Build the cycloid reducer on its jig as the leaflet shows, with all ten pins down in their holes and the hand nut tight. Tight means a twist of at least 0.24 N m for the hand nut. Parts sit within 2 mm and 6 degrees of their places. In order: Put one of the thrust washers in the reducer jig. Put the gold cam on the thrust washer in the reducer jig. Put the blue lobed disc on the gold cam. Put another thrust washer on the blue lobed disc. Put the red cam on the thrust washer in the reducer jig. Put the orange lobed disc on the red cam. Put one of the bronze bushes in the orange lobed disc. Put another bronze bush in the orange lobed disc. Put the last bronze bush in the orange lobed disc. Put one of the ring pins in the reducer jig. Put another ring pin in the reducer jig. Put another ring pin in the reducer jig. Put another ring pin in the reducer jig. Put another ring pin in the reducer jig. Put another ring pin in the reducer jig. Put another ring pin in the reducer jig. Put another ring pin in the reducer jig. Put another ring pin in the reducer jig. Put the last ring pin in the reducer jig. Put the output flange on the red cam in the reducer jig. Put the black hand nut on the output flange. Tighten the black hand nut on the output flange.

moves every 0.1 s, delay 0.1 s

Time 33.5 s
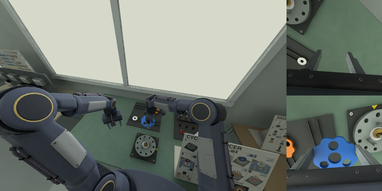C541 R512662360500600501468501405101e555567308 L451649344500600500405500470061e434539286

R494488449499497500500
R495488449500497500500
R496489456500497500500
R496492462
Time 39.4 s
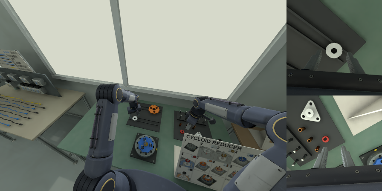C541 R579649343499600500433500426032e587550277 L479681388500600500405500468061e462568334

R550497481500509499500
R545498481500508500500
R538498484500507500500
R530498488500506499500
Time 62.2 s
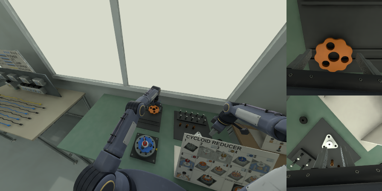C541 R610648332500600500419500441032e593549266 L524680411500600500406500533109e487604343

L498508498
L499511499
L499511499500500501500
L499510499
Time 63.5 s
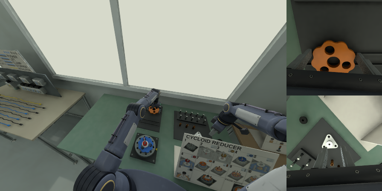C541 R610648332500600500419500441032e593549266 L524687411500600500406500533101e488609344

L499500498500500500490
L499500498500500500490
L499500498500500500490
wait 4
R498503505 L499493498
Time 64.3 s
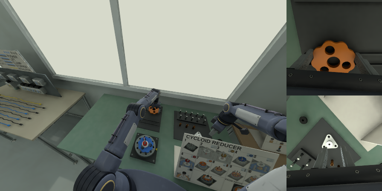C541 R610648332500600500419500441032e593549267 L524687411500600500406500533101e488608344

R497508513 L498485497
R496515522 L496480491500502500500
R494519529 L494481483500504500500
R493524536 L491483474500507500500
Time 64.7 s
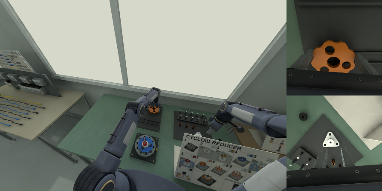C541 R610652337500600500419500441032e594552272 L523682409499600500406500534101e486602343

R493527541 L488486467500509500500
R493527540 L486485459500510500500
R493524535 L485485454499511500500
R494525528 L484484450499513500500
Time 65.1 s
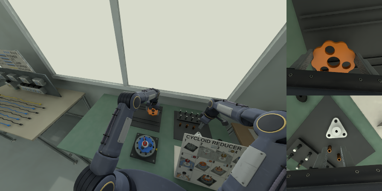C541 R607663354500600499419499441032e595563288 L519676396499600500411499545101e480581338

R496524519 L485484451499513500500
R498520510 L485484452500512500500
R499515503 L484484451500512500500e478471479
R500507499 L484485451499513501500
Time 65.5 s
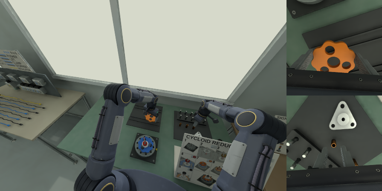C541 R605674363500600499420499441032e595573298 L513670375500600501421500561101e471563327

L484485451499513501500
L485485452499512500500
L484484452499512500500
L484485453500512500500
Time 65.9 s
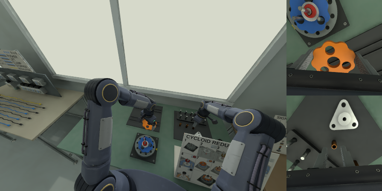C541 R606676363500600500419500441032e595573299 L506663354500600500434499575101e462551317

L485485453500512500500
L487487458499511501500
L488490465499509501500
L491497473499507500500
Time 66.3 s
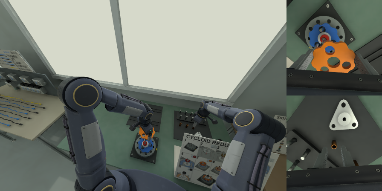C541 R606676364500600500419500441032e595574299 L500657335499600500448499586101e453543305

L493504479500506500500
L496510487
L499511494
L499507498
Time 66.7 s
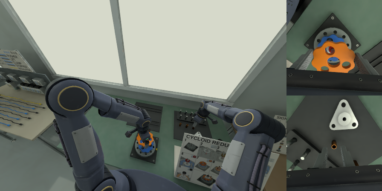C541 R606676364500600500419500441032e595574299 L497658326499600500456499590101e451542301

hold
R499499499
hold
hold
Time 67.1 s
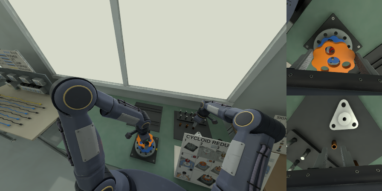C541 R606676364500600500419500441032e595574299 L497660325499600500456499590101e452542302

hold
L500500500
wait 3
L500501499501500498500
L500503499501501496500
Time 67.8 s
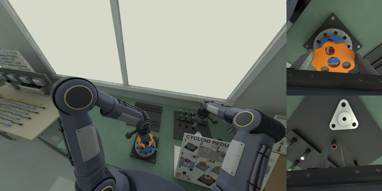C541 R606676364500600500419500441032e595574299 L497661325499600500456499590101e452542303

L499507499501501496500
L499510499
L499514499501500499500
L500516499
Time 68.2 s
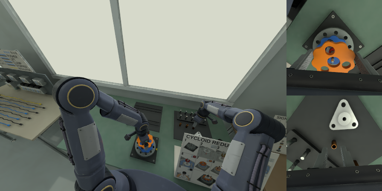C541 R606676364500600500419500441032e595574299 L497665325503600502456500590101e452543304

L500514499
L500511499
L499511499
L499513499
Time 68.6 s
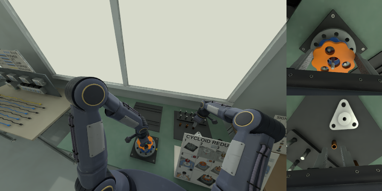C541 R606676364500600500419500441032e595574299 L497671325504600502456500590101e457545308

L499512499
L499509499
L499507499
L500506499
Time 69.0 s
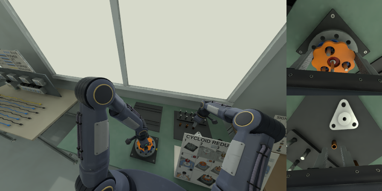C541 R606676364500600500419500441032e595574299 L497676325504600502457500590101e462547312

L500503500
hold
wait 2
L499500499500500500510
hold
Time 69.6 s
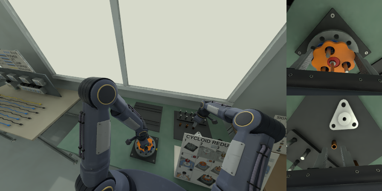C541 R606676364500600500419500441032e595574299 L497677326504600502456500590101e463548312

hold
hold
R499503499 L499495499
R499509499 L499488499
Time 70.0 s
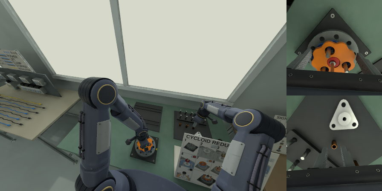C541 R606676364500600500419500441032e595574299 L497677326504600502456500590110e463548312

R500512499 L499478499
R500512499 L500469499
R500509499501500500468 L498467499500499500500
L494471500
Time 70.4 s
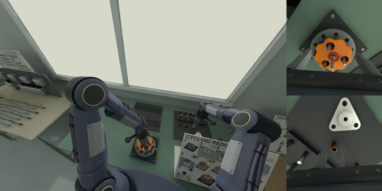C541 R606681364500600500420500441032e595576300 L497668325504600502457500590110e455544307

R499500499 L487478501500498500460
L478487502500496500460
L467492503499494501460
L458494504499493501500
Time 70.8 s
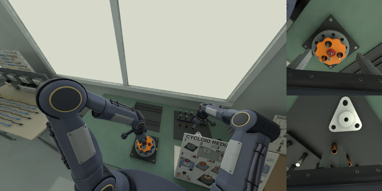C541 R606682364500600501420500441015e596577301 L492659326504600502453500588110e445541298

L451494505500492501460
L448494505500491501472
L447494506500491501500
L445494506500490501500
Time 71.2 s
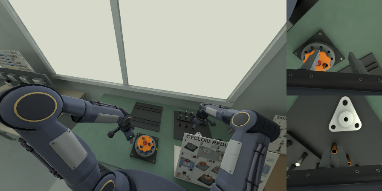C541 R606682364500600501420500441015e596577301 L472656329503600502443500582068e434540289

L444494506500490501500
L445494506499491501500
L445494507499491501500
L447494506500490501500
